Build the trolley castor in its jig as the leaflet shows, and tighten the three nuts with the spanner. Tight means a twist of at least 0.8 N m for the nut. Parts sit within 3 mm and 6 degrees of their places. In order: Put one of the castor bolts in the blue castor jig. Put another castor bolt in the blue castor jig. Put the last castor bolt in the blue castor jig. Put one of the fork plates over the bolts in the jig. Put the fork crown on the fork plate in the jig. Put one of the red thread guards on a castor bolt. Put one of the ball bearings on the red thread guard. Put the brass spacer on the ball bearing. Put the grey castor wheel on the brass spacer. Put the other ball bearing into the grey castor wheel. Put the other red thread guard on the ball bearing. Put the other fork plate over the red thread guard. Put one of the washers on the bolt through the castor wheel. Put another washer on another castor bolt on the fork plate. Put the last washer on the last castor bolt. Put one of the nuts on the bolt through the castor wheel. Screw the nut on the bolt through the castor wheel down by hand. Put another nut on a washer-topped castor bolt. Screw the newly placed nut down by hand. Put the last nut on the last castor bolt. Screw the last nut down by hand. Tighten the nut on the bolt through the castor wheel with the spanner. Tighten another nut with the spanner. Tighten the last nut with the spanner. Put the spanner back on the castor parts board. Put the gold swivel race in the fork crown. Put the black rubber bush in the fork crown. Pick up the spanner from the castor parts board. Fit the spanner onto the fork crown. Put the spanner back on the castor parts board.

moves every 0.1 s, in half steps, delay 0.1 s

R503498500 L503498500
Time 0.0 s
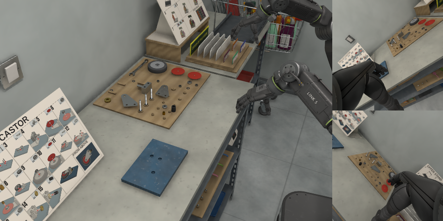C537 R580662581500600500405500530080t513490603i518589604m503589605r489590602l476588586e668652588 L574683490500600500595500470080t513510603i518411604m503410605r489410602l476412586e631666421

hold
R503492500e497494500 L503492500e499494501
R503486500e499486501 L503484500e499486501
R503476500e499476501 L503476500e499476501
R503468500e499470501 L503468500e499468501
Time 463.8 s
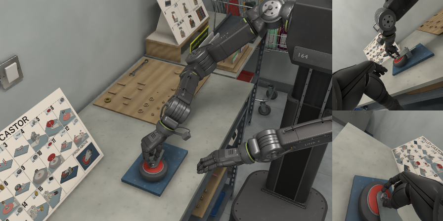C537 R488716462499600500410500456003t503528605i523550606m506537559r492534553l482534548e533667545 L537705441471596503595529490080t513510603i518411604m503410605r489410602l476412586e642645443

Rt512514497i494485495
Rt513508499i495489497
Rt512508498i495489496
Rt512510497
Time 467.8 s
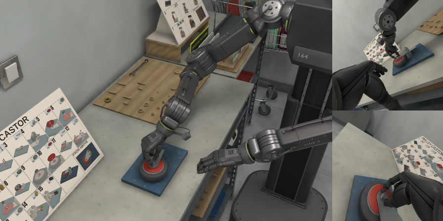C537 R488716462499600500410500456000t503530605i523547605m506537559r492534553l482534548e533667545 L537705441471596503595529490080t513510603i518411604m503410605r489410602l476412586e642645443

Rt513509498i496489496
Ri496489496
Rt512510497i496489495
Rt511512496i496487494
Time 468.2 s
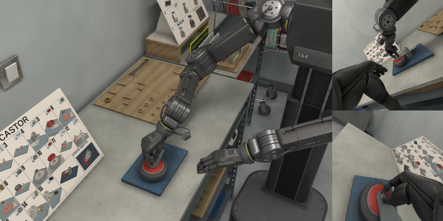C537 R488716462499600500410500456000t507531605i520546606m506537559r492534553l482534548e533667545 L537705441471596503595529490080t513510603i518411604m503410605r489410602l476412586e642645443

Rt510514495
Rt509516494
Rt507517493
Rt505518493
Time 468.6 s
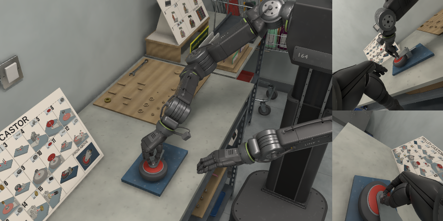C537 R488716462499600500410500456002t513528606i514548606m506537559r492534553l482534548e533667545 L537705441471596503595529490080t513510603i518411604m503410605r489410602l476412586e642645443

hold
Rt498499500i499501500
Rt498496500i499504500
Rt498495499
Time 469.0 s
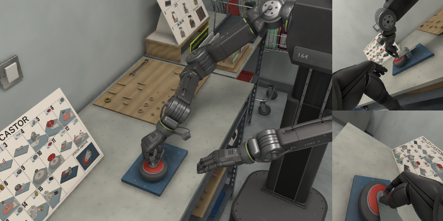C537 R488716462499600500410500456002t515529605i514550606m506537559r492534553l482534548e533667545 L537705441471596503595529490080t513510603i518411604m503410605r489410602l476412586e642645443

Rt496497499i502502499
Rt492500500i507500500
Rt489503500i509497499
Rt491505500i509495500
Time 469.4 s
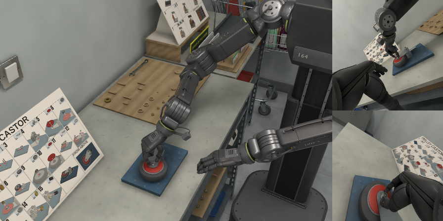C537 R488716462499600500410500456008t510524605i516553606m506537559r492534553l482534548e533667545 L537705441471596503595529490080t513510603i518411604m503410605r489410602l476412586e642645443

Rt498507500i503493499
Rt506511499i496489497
Rt511514498i493485495
Rt513509498i495489496
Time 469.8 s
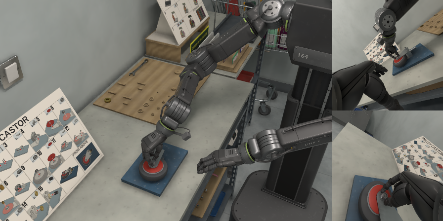C537 R488716462499600500410500456000t504532605i522545605m506537559r492534553l482534548e533667545 L537705441471596503595529490080t513510603i518411604m503410605r489410602l476412586e642645443

Rt513509498i497490496
hold
Rt511512496i497488495
Rt510513495i496486494
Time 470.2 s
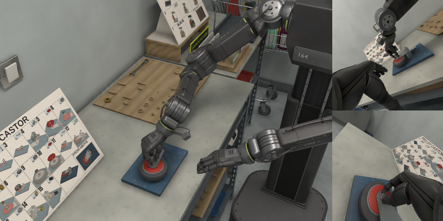C537 R488716462499600500410500456000t508530605i520547606m506537559r492534553l482534548e533667545 L537705441471596503595529490080t513510603i518411604m503410605r489410602l476412586e642645443

Rt509514494i496485493
Rt509516494
Ri501485494
Rt505518493
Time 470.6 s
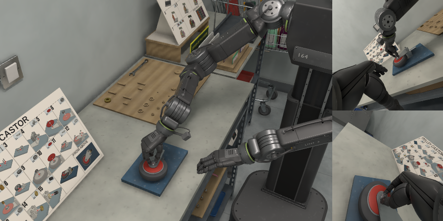C537 R488716462499600500410500456002t513528605i513548606m506537559r492534553l482534548e533667545 L537705441471596503595529490080t513510603i518411604m503410605r489410602l476412586e642645443

Rt499501499i500501500
Rt498497500i500503500
Rt498495500i499504500
Rt498497500i501502500
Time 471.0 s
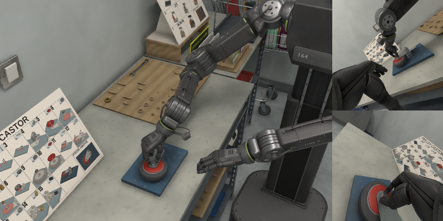C537 R488716462499600500410500456004t514527605i513551606m506537559r492534553l482534548e533667545 L537705441471596503595529490080t513510603i518411604m503410605r489410602l476412586e642645443

Rt494499500i505501500
Rt490502500i509498500
Rt489505500i509495500
Rt494506499i505494499
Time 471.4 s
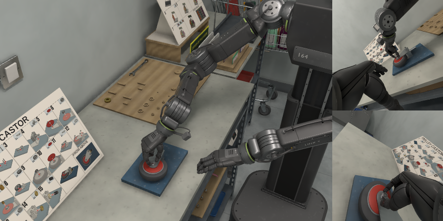C537 R488716462499600500410500456007t508525605i518552606m506537559r492534553l482534548e533667545 L537705441471596503595529490080t513510603i518411604m503410605r489410602l476412586e642645443

Rt503510499i499491498
Rt510513498i494487496
Rt512514497i494485494
Rt513509498i496489496
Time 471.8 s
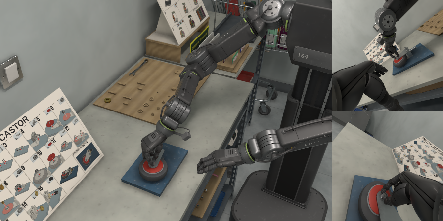C537 R488716462499600500410500456000t505532605i521545606m506537559r492534553l482534548e533667545 L537705441471596503595529490080t513510603i518411604m503410605r489410602l476412586e642645443

hold
Rt512510497i495488495
Rt511512496i495487494
Rt511513495i497486493
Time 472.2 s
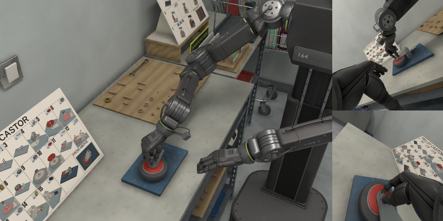C537 R488716462499600500410500456000t508531605i520547606m506537559r492534553l482534548e533667545 L537705441471596503595529490080t513510603i518411604m503410605r489410602l476412586e642645443

Rt510516494i499485493
hold
Rt506517493
hold
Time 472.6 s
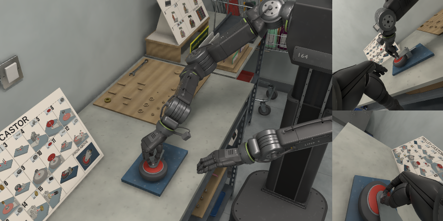C537 R488716462499600500410500456002t513529605i514549606m506537559r492534553l482534548e533667545 L537705441471596503595529490080t513510603i518411604m503410605r489410602l476412586e642645443

Rt499498499i500501500
Rt498495500i499504500
Ri500504500
Rt495498500i503502500
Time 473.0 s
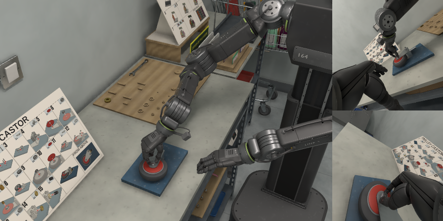C537 R488716462499600500410500456005t514526605i513551606m506537559r492534553l482534548e533667545 L537705441471596503595529490080t513510603i518411604m503410605r489410602l476412586e642645443

Rt491501500i508499500
Rt489504500i510496500
Rt492506500i507494500
Rt499508500i501493499
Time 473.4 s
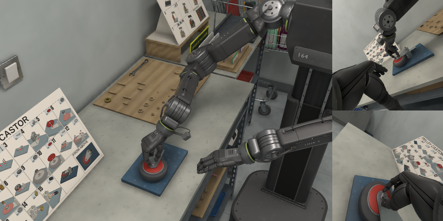C537 R488716462499600500410500456006t505526605i521551606m506537559r492534553l482534548e533667545 L537705441471596503595529490080t513510603i518411604m503410605r489410602l476412586e642645443

Rt508512498i496488496
Rt512514497i494485494
Rt513508498i495489496
hold
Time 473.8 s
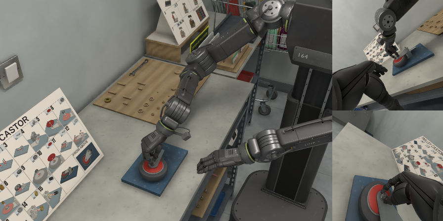C537 R488716462499600500410500456000t505533605i522545605m506537559r492534553l482534548e533667545 L537705441471596503595529490080t513510603i518411604m503410605r489410602l476412586e642645443

Rt512508498
Rt511510497
hold
Rt509512496i496487494
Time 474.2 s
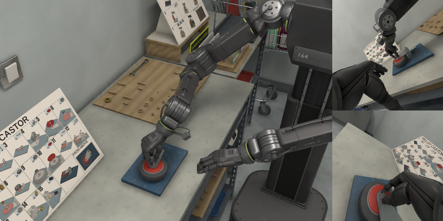C537 R488716462499600500410500456000t509530606i520547606m506537559r492534553l482534548e533667545 L537705441471596503595529490080t513510603i518411604m503410605r489410602l476412586e642645443

Rt509513496
hold
Rt508515495i500487495
Rt503517494i501486494
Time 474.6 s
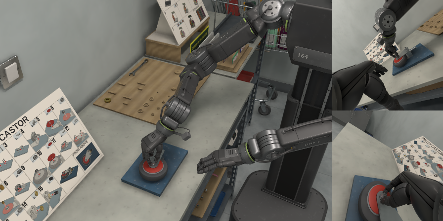C537 R488716462499600500410500456002t512528606i516548606m506537559r492534553l482534548e533667545 L537705441471596503595529490080t513510603i518411604m503410605r489410602l476412586e642645443

Rt498509497i501493497
Rt494499499i502501499
R503498500t495496499i503503499
Rt498496500i501503500
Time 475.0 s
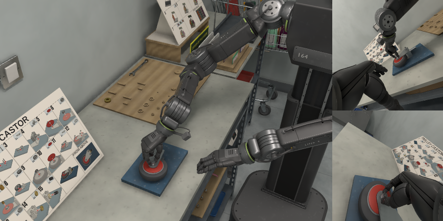C537 R488716462499600500410500456002t509528605i518550606m506537559r492534553l482534548e533667545 L537705441471596503595529490080t513510603i518411604m503410605r489410602l476412586e642645443

Rt502497500i498503500
Rt504498500i495502500
Rt505499500i495501500
Rt499500500i500500501
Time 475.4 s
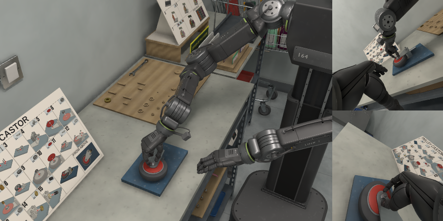C537 R488716462499600500410500456008t509525605i517553606m506537559r492534553l482534548e533667545 L537705441471596503595529490080t513510603i518411604m503410605r489410602l476412586e642645443

Rt501500500i498501500m500500503r500500502l500499501
R504498502
Rt502505499i498495499m499500503l500499502
Rt501507500i500494500
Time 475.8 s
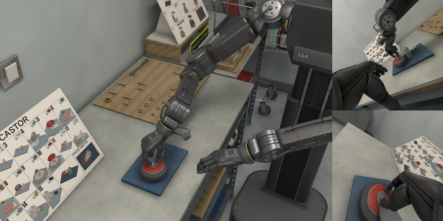C537 R488716462499600500410500456008t512524605i513554606m506537561r492534555l482533549e533667545 L537705441471596503595529490080t513510603i518411604m503410605r489410602l476412586e642645443

Ri501494500
Rt501501499i501497499
Rt501506498i501491497m500500499l500500499
Rt502512495i502486494m500500497r500500497l501500498
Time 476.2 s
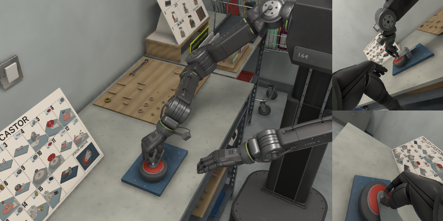C537 R488716462499600500410500456003t512528605i514551606m505537562r492534555l482533550e533667545 L537705441471596503595529490080t513510603i518411604m503410605r489410602l476412586e642645443

Rt502515495i502485494
Rm500500497l501500498
Rt502515495m500500497r499500498l500500498
Rr499500498l500500498
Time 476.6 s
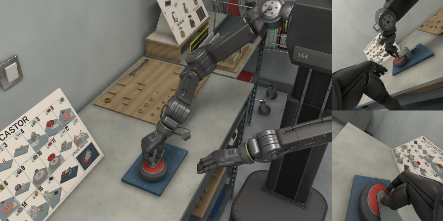C537 R488717462499600500410500456002t512528604i513549605m505537559r492534552l483533548e533667545 L537705441471596503595529490080t513510603i518411604m503410605r489410602l476412586e642645443

Rm500500497r500500498l500500498
hold
Ri502487495m500500498r500501498l500501498
Rm500500498r500500498
hold
Rm500500498r500501498l500501499
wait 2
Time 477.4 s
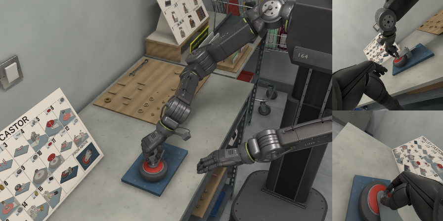C537 R488717462499600500410500456002t512528604i513549605m505538554r492535547l482535543e533667545 L537705441471596503595529490080t513510603i518411604m503410605r489410602l476412586e642645443

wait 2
Rt501509497i501491497m500500501r500500501l500500501
Rt500497500i500503500m500500502
Rt499495500i501505500r500499502l500499502
Rt496497500i505503500m500500502r500499502
Rt492500500i508499500m500500502
Rt490504500i509496500r500500502l501500501
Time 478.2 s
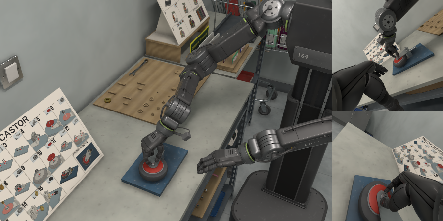C537 R488717462499600500410500456008t511525604i515553605m505538555r492534549l482534545e533667545 L537705441471596503595529490080t513510603i518411604m503410605r489410602l476412586e642645443

Rt494506500i506494500m500500502l501500501
Rt500508500i500492499
Rt508512498i495488496l500500501
Rt512514497i493485494r500500501
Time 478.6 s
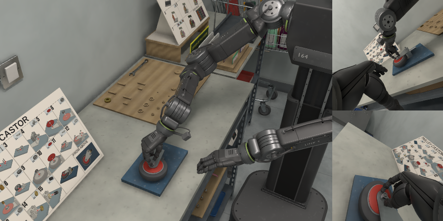C537 R488717462499600500410500456000t502530604i523547605m505537558r492534551l482534546e533667545 L537705441471596503595529490080t513510603i518411604m503410605r489410602l476412586e642645443

Rt513508498i495490496
Rm500500501l500500501
Rt512510497i498489496
Rt510513496i497488495
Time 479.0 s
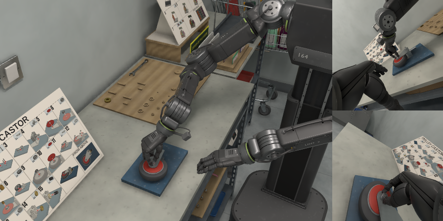C537 R488716462499600500410500456000t508530605i519547606m505537558r492534552l482534547e533667545 L537705441471596503595529490080t513510603i518411604m503410605r489410602l476412586e642645443

Rt509514495i497487494
Rt508515494i499485493
Rt506516493
hold
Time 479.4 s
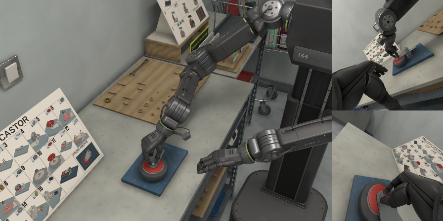C537 R488716462499600500410500456002t513529605i515549606m505537559r492534552l482534548e533667545 L537705441471596503595529490080t513510603i518411604m503410605r489410602l476412586e642645443

Rt504517493i500484493
Rt499499500i496501500
Rt499496500i496504500
Rt499495499i497504499
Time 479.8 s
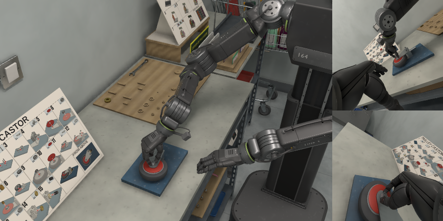C537 R488717462499600500410500456004t513528605i515550606m505537559r492534552l482534548e533667545 L537705441471596503595529490080t513510603i518411604m503410605r489410602l476412586e642645443

Rt497497499i501502499
Rt493500500i506500500
Rt490503500i510497500
Rt491505500i509495500
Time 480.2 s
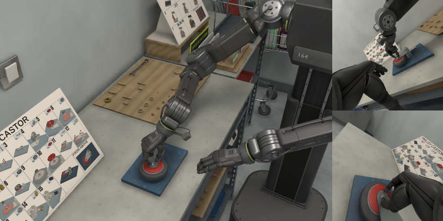C537 R488717462499600500410500456008t508525604i517553605m505538559r492534552l482534548e533667545 L537705441471596503595529490080t513510603i518411604m503410605r489410602l476412586e642645443

Rt496507500i503494499
Rt505511499i497490497
Rt511514498i493486495
Rt514509499i495489497
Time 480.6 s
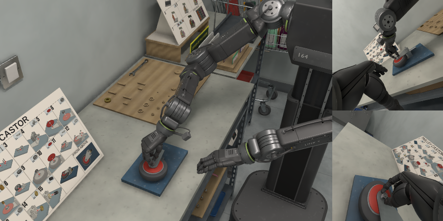C537 R488717462499600500410500456000t504533604i522545604m505538559r492534552l482534548e533667545 L537705441471596503595529490080t513510603i518411604m503410605r489410602l476412586e642645443

Ri496490497
Rt512509498
Rt510512496i497488494
Rt509513495i497487494
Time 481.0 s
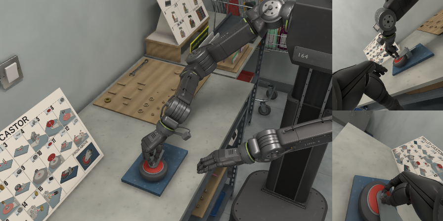C537 R488716462499600500410500456000t510530606i519548606m505538559r492534552l482534548e533667545 L537705441471596503595529490080t513510603i518411604m503410605r489410602l476412586e642645443

Rt508515494i498486493
hold
Rt506517493i500485493
Ri499484493
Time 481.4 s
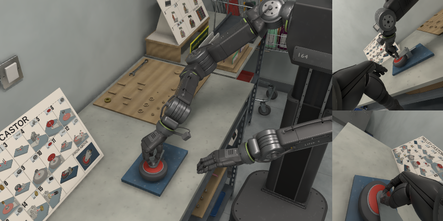C537 R488716462499600500410500456001t513529605i517548605m505538559r492534552l482534548e533667545 L537705441471596503595529490080t513510603i518411604m503410605r489410602l476412586e642645443

Rt500500499i496500500
Rt500497500i498502500
Rt499496500i499504500
Rt499497499i501503499
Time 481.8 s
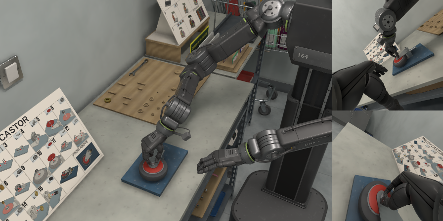C537 R488717462499600500410500456005t513527605i513551606m505538559r492534552l482534548e533667545 L537705441471596503595529490080t513510603i518411604m503410605r489410602l476412586e642645443

Rt495499500i505501500
Rt491502500i509498500
Rt489505500i509496500
Rt494506500i506494500
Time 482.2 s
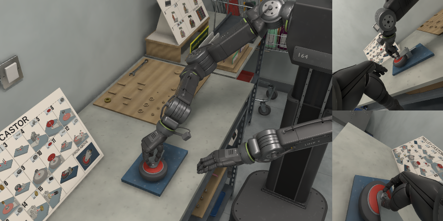C537 R488717462499600500410500456006t506526605i520552605m505538559r492534552l482534548e533667545 L537705441471596503595529490080t513510603i518411604m503410605r489410602l476412586e642645443

Rt502509499i499492498
Rt509513498i494487496
Rt512514497i494485494
Rt513508498i496490496
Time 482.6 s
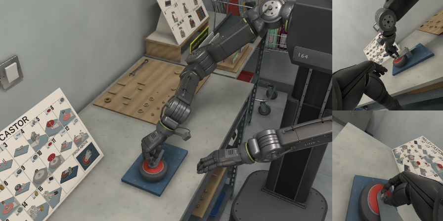C537 R488717462499600500410500456000t504533604i521545605m505538559r492534552l482534548e533667545 L537705441471596503595529490080t513510603i518411604m503410605r489410602l476412586e642645443

Ri495490496
Rt511509497i493489494
Rt511511496i496488494
Rt510514495i498487494
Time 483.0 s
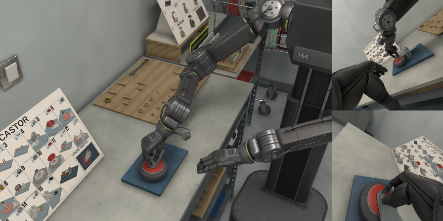C537 R488716462499600500410500456001t509529605i516547606m505538559r492534552l482534548e533667545 L537705441471596503595529490080t513510603i518411604m503410605r489410602l476412586e642645443

Rt508516494
Rt507517493i499486494
hold
hold
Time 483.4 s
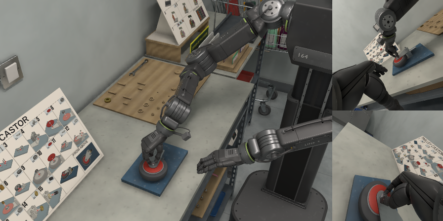C537 R488717462499600500410500456002t514529605i513549605m505538559r492534552l482534548e533667545 L537705441471596503595529490080t513510603i518411604m503410605r489410602l476412586e642645443

Rt498499500i500501500
Rt498495500i500504500
Ri500504500
Rt496497499i503502499
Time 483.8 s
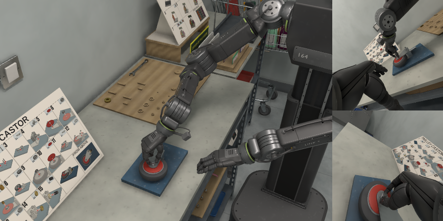C537 R488717462499600500410500456006t513526605i513552606m505538559r492534552l482534548e533667545 L537705441471596503595529490080t513510603i518411604m503410605r489410602l476412586e642645443

Rt492501500i507499500
Rt489504500i509496500
Rt491505500i508495500
Rt498508499i502493499
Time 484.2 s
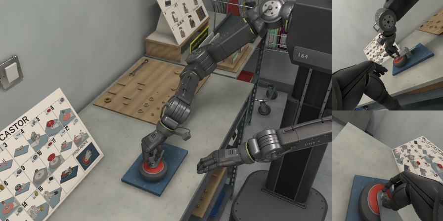C537 R488717462499600500410500456005t504526605i522550605m505538559r492534552l482534548e533667545 L537705441471596503595529490080t513510603i518411604m503410605r489410602l476412586e642645443

Rt507511499i496489497
Rt512514497i493485495
Rt513508498i495489496
Rt513508498i497490496
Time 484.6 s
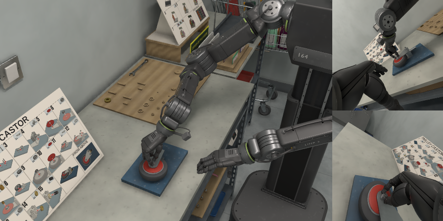C537 R488716462499600500410500456000t504533604i519546606m505538559r492534552l482534548e533667545 L537705441471596503595529490080t513510603i518411604m503410605r489410602l476412586e642645443

Rt512510497
Rt511512496i497489494
Rt510513495i497487493
Rt509514495
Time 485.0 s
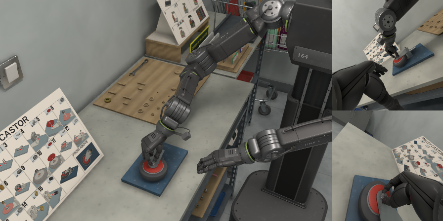C537 R488716462499600500410500456000t509530605i518548606m505538559r492534552l482534548e533667545 L537705441471596503595529490080t513510603i518411604m503410605r489410602l476412586e642645443

Rt508515494i498485494
Rt508516494
hold
Rt502499500i499500500
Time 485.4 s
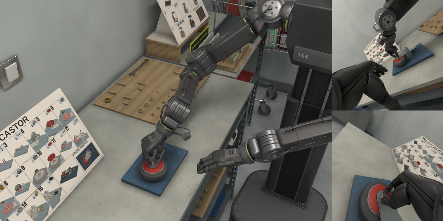C537 R488717462499600500410500456002t512529605i514549606m505538559r492534552l482534548e533667545 L537705441471596503595529490080t513510603i518411604m503410605r489410602l476412586e642645443

Rt500496500i500503500
Rt499495499i499504499
Rt497497499i501502499
Rt493499500i505500500
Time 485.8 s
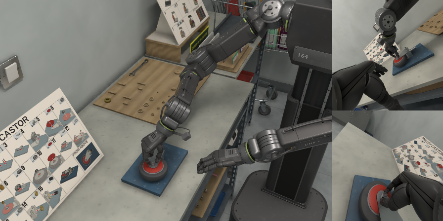C537 R488717462499600500410500456007t513525604i513552605m505538559r492534552l482534548e533667545 L537705441471596503595529490080t513510603i518411604m503410605r489410602l476412586e642645443

Rt490503500i509497500
Rt490505500i509495500
Rt496507500i505494499
R503498500t504510499i498491498
